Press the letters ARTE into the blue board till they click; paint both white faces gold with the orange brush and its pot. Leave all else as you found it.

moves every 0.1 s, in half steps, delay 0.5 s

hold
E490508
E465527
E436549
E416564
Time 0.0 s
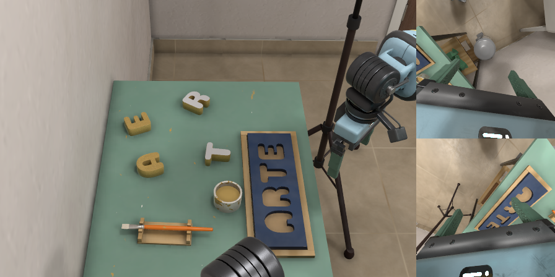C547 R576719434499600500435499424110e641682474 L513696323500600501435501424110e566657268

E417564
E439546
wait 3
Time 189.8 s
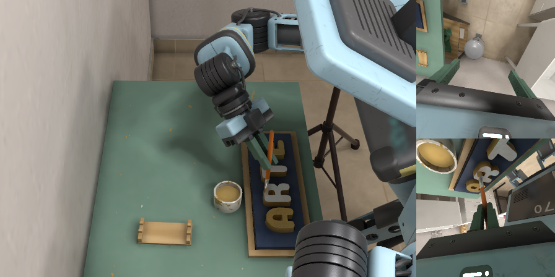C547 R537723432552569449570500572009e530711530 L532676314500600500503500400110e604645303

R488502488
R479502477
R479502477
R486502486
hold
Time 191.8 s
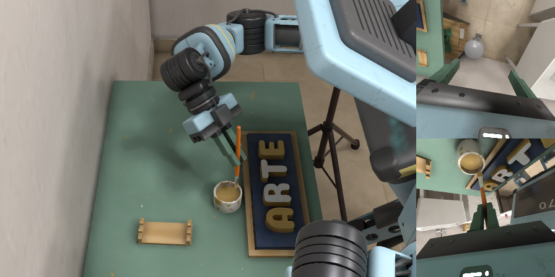C547 R518720430552569449570500572009e526707522 L531676314500600500503500400110e604645303

R500504500
R500498500
R500490500
R500480500
R502476500
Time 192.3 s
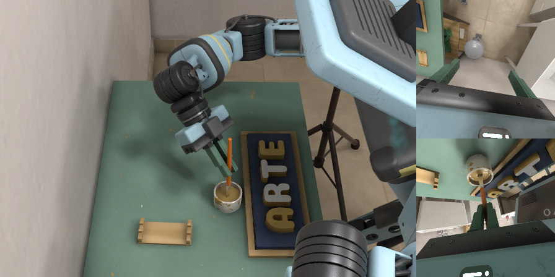C547 R516727430552569449570500572009e527710522 L532675314500600500503500400110e604645303

R510472498
R522470499
R544472497
R566478494
R584488492
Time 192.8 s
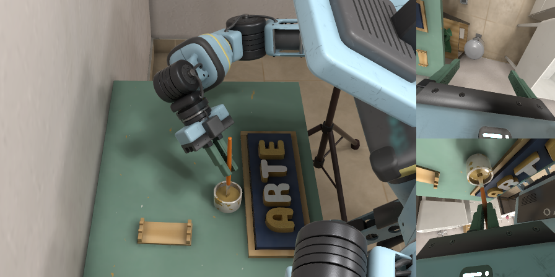C547 R516725430552569449570500572009e527709522 L532675314500600500503500400110e604645303

R594498492
R588508492
R574516494
R552518495
R530516497500500500500
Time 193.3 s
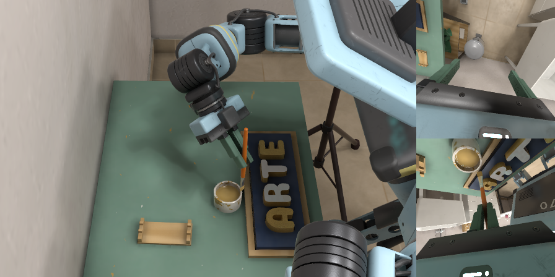C547 R526719429552569449570500572009e527707524 L532675314500600500503500400110e604645303

R512512498
R504508500
hold
hold
hold
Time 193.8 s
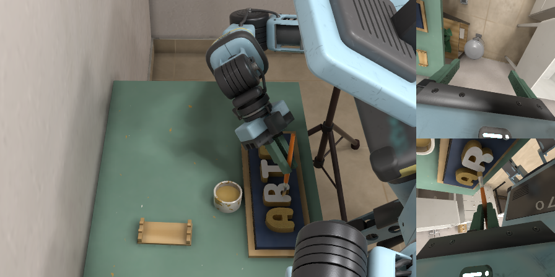C547 R547721427552569449570500572009e529710528 L532675314500600500503500400110e604645303

hold
hold
R500502502
R504502506
R504502504
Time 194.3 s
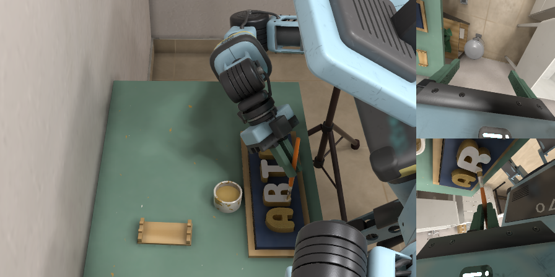C547 R549723427552569449570500572009e529711528 L532675314500600500503500400110e604645303

R496502496
R488502490
R486502488
hold
R502502504
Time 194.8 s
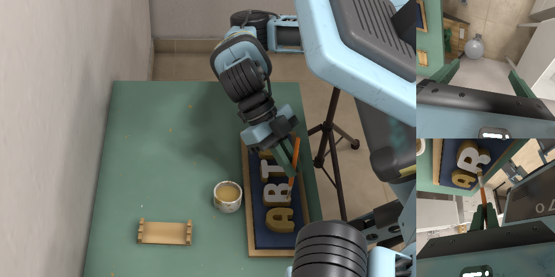C547 R549723428552569449570501572009e530711528 L532675314500600500503500400110e604645303

R510502512
R512502514
hold
R496502496
R488502488
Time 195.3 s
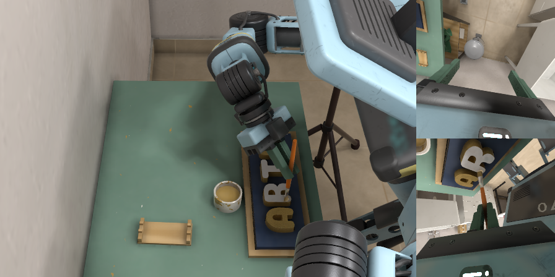C547 R547723426552569449570500572009e529711527 L532676314500600500503500400110e604645303

R484502486
hold
R502502502
R510502512
R514502516
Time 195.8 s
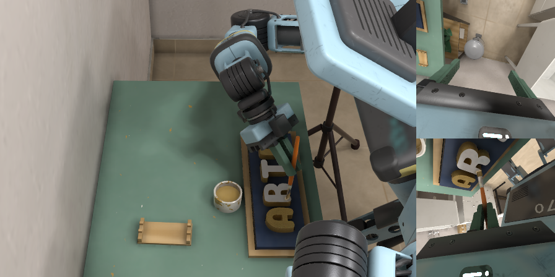C547 R548723428552569449570500572009e529711528 L532675314500600500503500400110e604645303

hold
R496502496
R486502488
R482502484
hold
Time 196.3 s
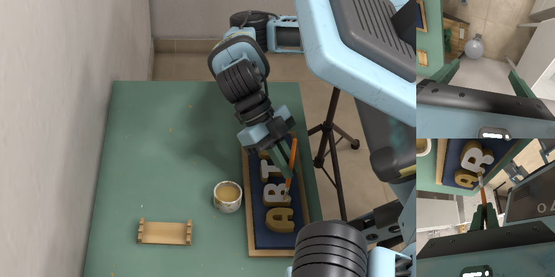C547 R547723427551569449570501571009e529711528 L532676314500600500503500400110e604645303

R502502502
R510502512
R514502518
R508502510
R494502496
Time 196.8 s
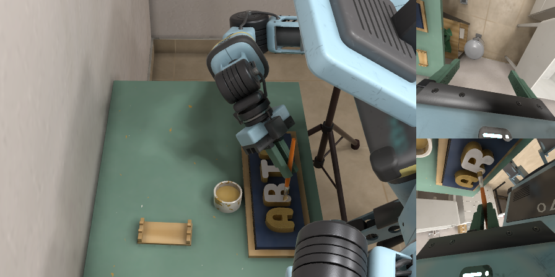C547 R546723426552569449570500572009e529711527 L532675314500600500503500400110e604645303

R484502486
R480502484
hold
R502502502
R510502512
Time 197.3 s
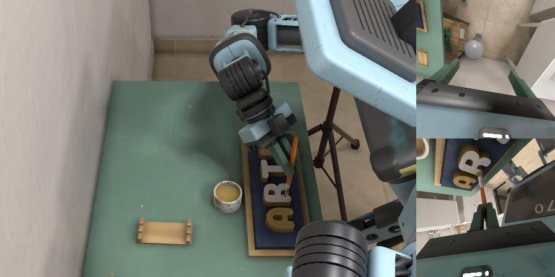C547 R548723429552569449570501571009e530711529 L532675314500600500503500400110e604645303

R514502518
R506502510
R492502496
R482502486
R476502481
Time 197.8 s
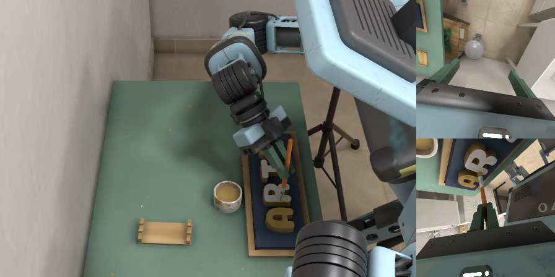C547 R545723427552569449570501572009e529711527 L532676314500600500503500400110e604645303

hold
R498502504
R508502514
R512502518
R506502510
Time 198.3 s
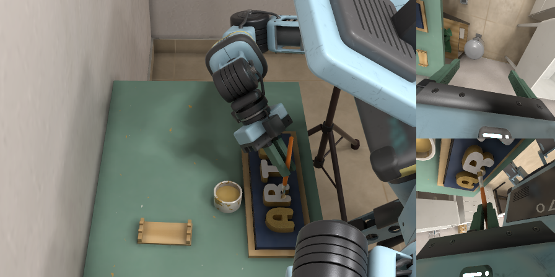C547 R545723427552569449570500572009e529711527 L532675314500600500503500400110e604645303

R492502496
R482502486
R478502479
R486502490
R502502506
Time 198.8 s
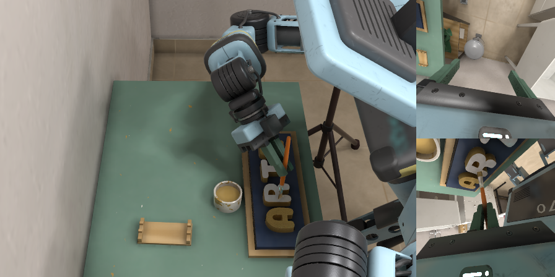C547 R545723428551569449570501571009e530711529 L532675314500600500503500400110e604645303

R514502518
R519502524
R510502514
R492502494
R480502480
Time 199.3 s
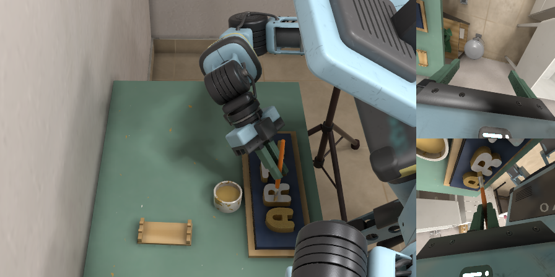C547 R541723426552569449570500572009e528711526 L532676314500600500503500400110e604645303

R475502475
hold
R500502502
R510502512
R516502518
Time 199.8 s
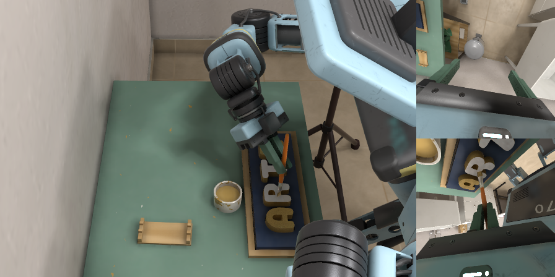C547 R543723429552569449570500572009e530711529 L532675315500600500503500400110e604645303

R518502518
R516502518
R508502510
R496502496
R486502486
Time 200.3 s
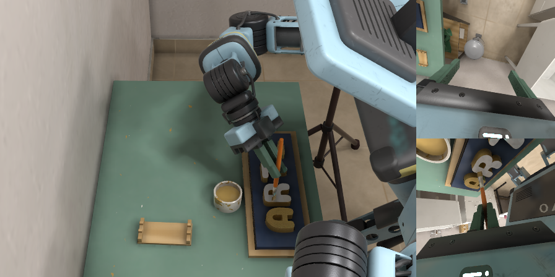C547 R542723428551569449570501571009e529711528 L532675314500600500503500400110e604645303

R482502482
R482502482
R482502482
R488502488
R498502502
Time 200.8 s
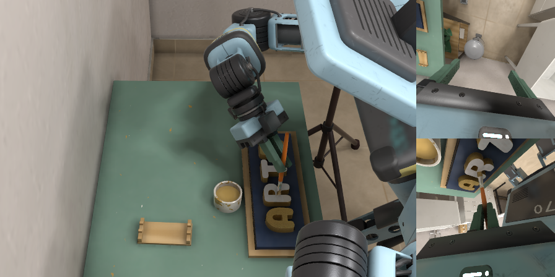C547 R543723430552569449570500572009e530711530 L532675314500600500503500400110e604645303

R508502512
R514502516
R506502510
R494502496
R484502488
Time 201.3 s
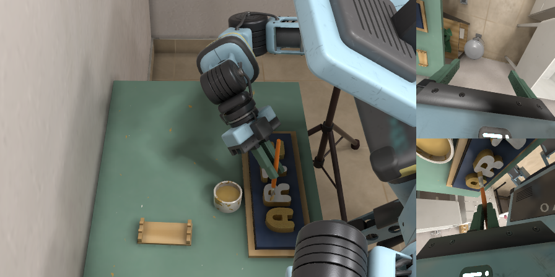C547 R539723426552569450570500572009e528711525 L532675314500600500503500400110e604645303

R480502484
R486502490
R498502502
R506502508
hold
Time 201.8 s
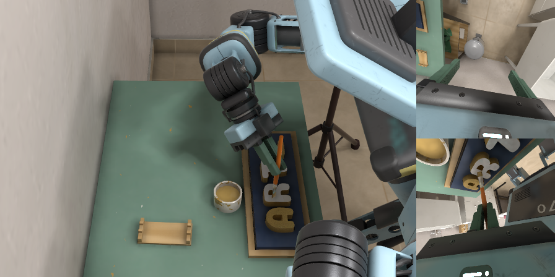C547 R541723428552569449570500572009e529711528 L532675314500600500503500400110e604645303

hold
hold
R504502504
R508502510502500498500
hold
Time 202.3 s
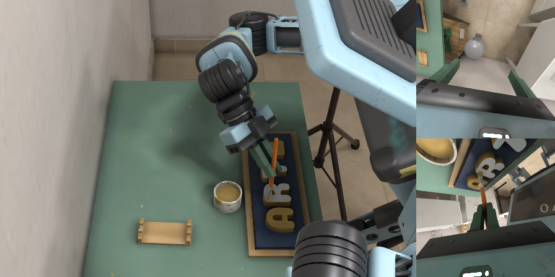C547 R539723427551569449570501572009e529711526 L532675314500600500503500400110e604645303

R496502498
R488502490
R484502486
hold
R500502502
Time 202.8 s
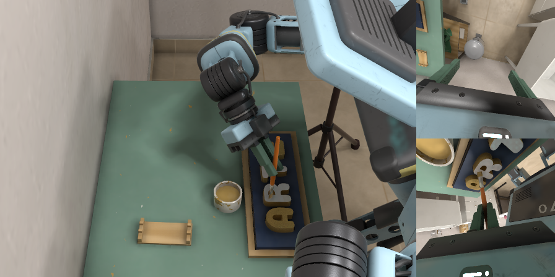C547 R539723428552569449570501571009e529711528 L532675314500600500503500400110e604645303

R506502508
R510502512
hold
R500502500
R492502492
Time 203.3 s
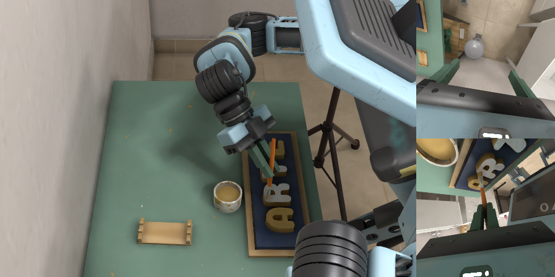C547 R537723427552569450570499572009e528710526 L532675314500600500503500400110e604645303

R490502488
hold
R500502502
R506502506
R508502510
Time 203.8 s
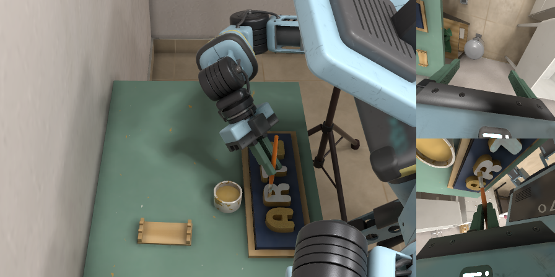C547 R538723429552569449570500571009e529711527 L532675314500600500503500400110e604645303

hold
R500502498
R494502492
R492502490
hold
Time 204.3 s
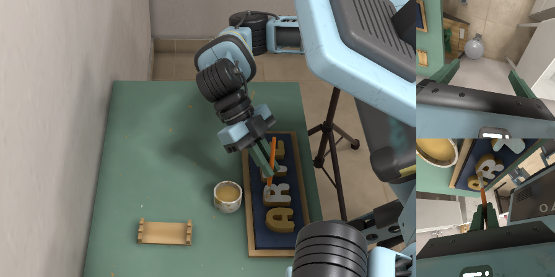C547 R538723428552569449570500571009e529711527 L532675314500600500503500400110e604645303

R500502500
R506502506
R508502508
hold
R500502500
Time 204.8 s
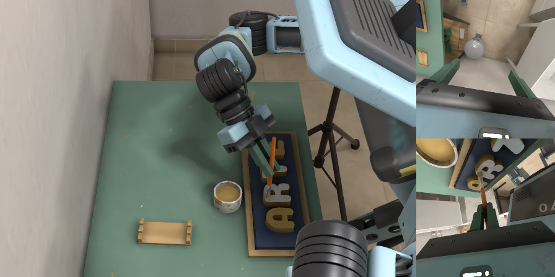C547 R537723428552569450570499572009e528710526 L532675314500600500503500400110e604645303

R496502494
R492502492
hold
R500502500
R504502504
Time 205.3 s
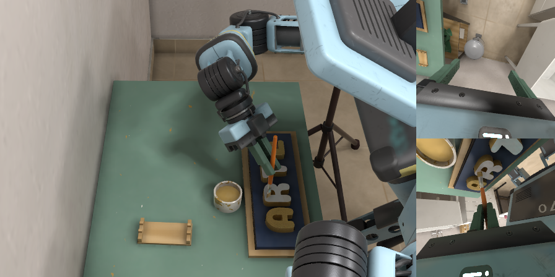C547 R538723429552569449570500571009e529711527 L532675314500600500503500400110e604645303

R508502508
hold
R500502500
R496502496
R494502494
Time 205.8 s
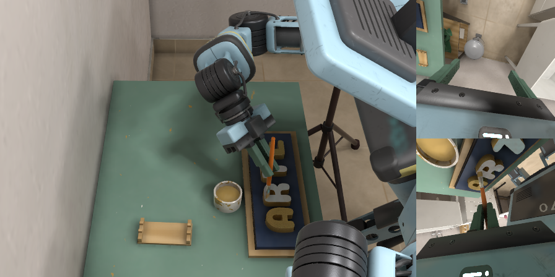C547 R537723428552569450570499572009e529710526 L532675314500600500503500400110e604645303

hold
R500502500
R502502502
R504502504
R504502504
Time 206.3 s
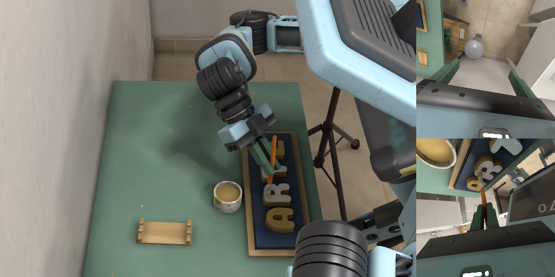C547 R538723428552569450570499572009e529710526 L532675314500600500503500400110e604645303

R500502500
R496502496
R494502494
R496502496
R500502500
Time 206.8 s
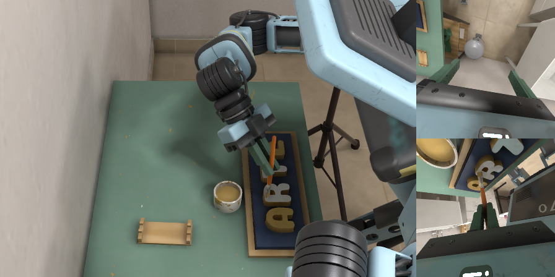C547 R538723428552569449570500571009e529711527 L532675314500600500503500400110e604645303

R504502504
R506502506
hold
R500502498
R496502496
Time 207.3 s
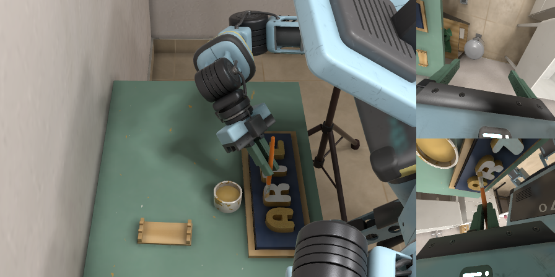C547 R537723428552569450570499572009e529710526 L532675314500600500503500400110e604645303

R494502494
R496502496
R500502500
R504502504
R506502506
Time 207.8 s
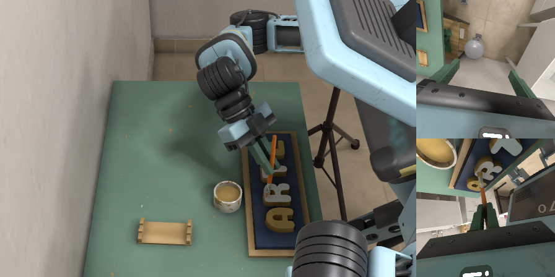C547 R538723429552569449570500571009e529711527 L532675314500600500503500400110e604645303

hold
R498502498
R496502496
R494502494
R494502498
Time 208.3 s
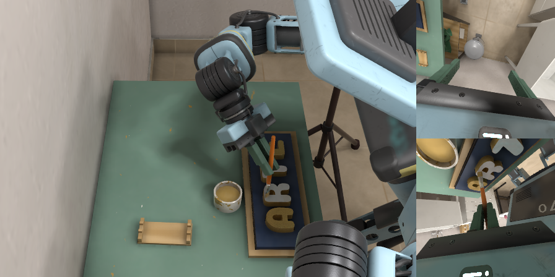C547 R537723429552569449570500571009e529711527 L532675314500600500503500400110e604645303

R498502506
R502502514
R506502516
R506502510
R500502502
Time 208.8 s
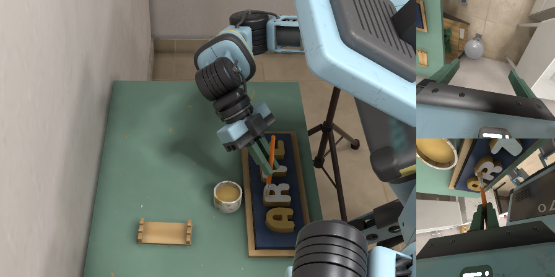C547 R537723429552569450570499572009e529710527 L532675314500600500503500400110e604645303

R496502496
R494502494
hold
R500502502
R504502506
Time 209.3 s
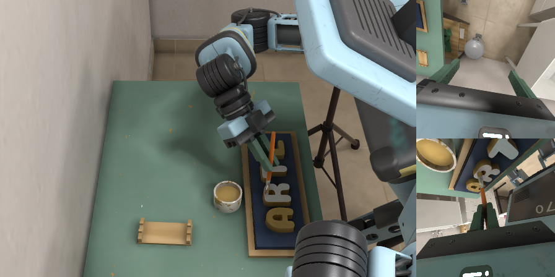C547 R537723431552569449570500571009e530711530 L532675314500600500503500400110e604645303

R504502510
R504502508
hold
hold
hold
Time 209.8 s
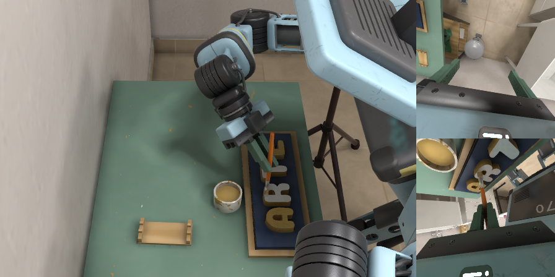C547 R537723431552569450570500572009e530711529 L532675314500600500503500400110e604645303

R502498500
R504496502
R514494504
R524492507
R536494511
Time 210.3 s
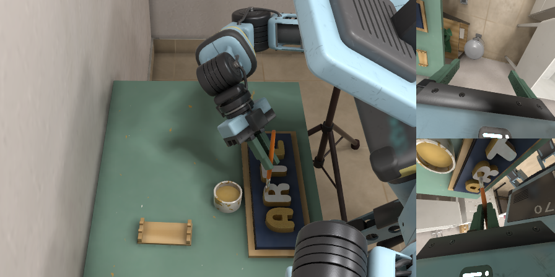C547 R538723432552569449570500571009e530711530 L532675314500600500503500400110e604645303

R540498513
R534502511
R524504507
R514504504
R504504502
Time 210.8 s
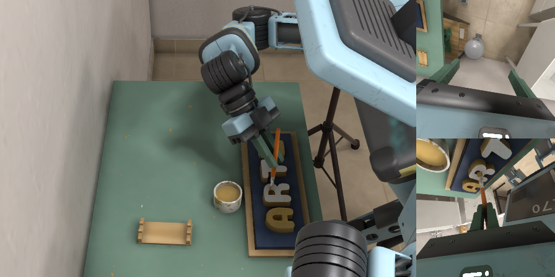C547 R541722433552569450570500572009e531710532 L532675314500600500503500400110e604645303

R500502500
hold
hold
hold
R500502500498500500500
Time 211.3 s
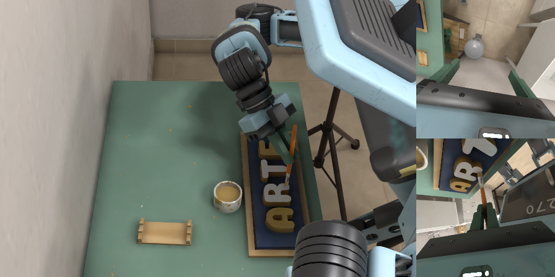C547 R549723436552569450570500571009e533711535 L532675314500600500503500400110e604645303

R504502502
R508500506
R504500504
R492502494
R484502486
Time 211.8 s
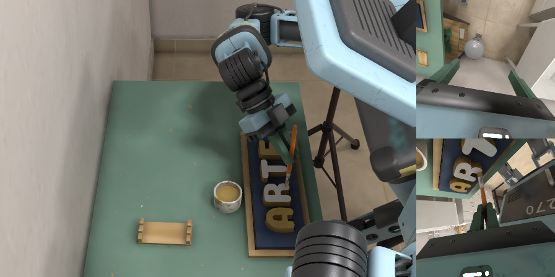C547 R548723436552569450570500572009e533711535 L532675314500600500503500400110e604645303

R482502484
R490502492
R504502506
R512502514
R516502518
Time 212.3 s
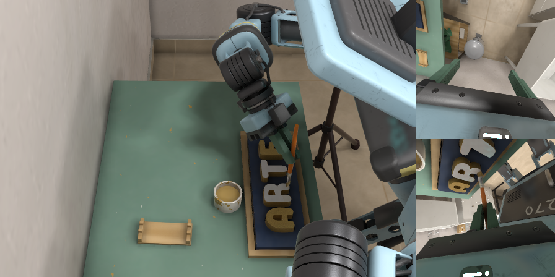C547 R549723436552568449570500572009e533712536 L532675314500600500503500400110e604645303

R510502510
R496502494
R484502484
R478502479
R479502477
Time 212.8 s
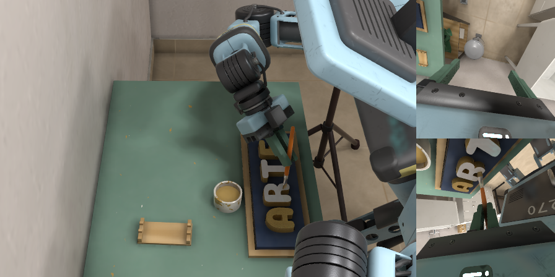C547 R548723435552568449570501571009e533712535 L532675314500600500503500400110e604645303

R479502477
hold
R504502506
R516502518
R521502523
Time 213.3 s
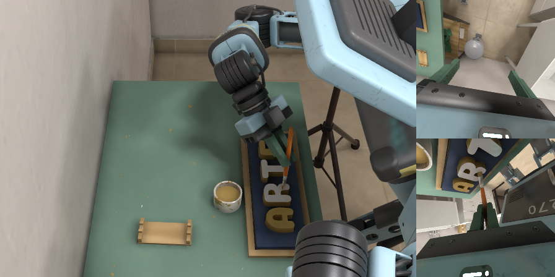C547 R546723434552568449570500572009e532712533 L532675314500600500503500400110e604645303

R522502521
R520502520
hold
R496502496
R486502484
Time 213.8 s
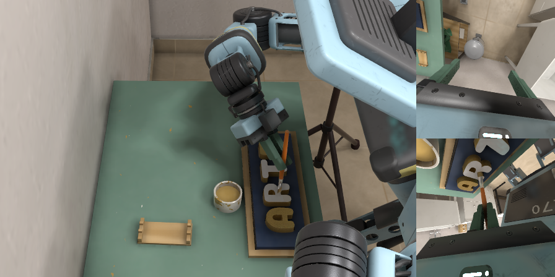C547 R545723433552568448570501571009e532712533 L532676314500600500503500400110e604645303

R480502480
R478502479
R478502479
hold
R504502504
